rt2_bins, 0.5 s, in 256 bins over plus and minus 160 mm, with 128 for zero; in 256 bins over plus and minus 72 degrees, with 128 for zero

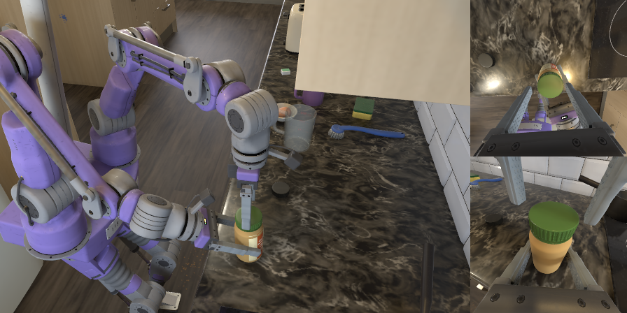R 451 -192 48, 82 30 -49, 34 -94 0, 61. L 442 -191 145, 0 0 -100, 4 -100 0, 71. Camera 516 -715 724, -15 76 -64, 98 19 0

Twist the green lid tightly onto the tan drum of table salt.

0 137 119 136 128 128 126 91 128 159 145 128 128 201 6
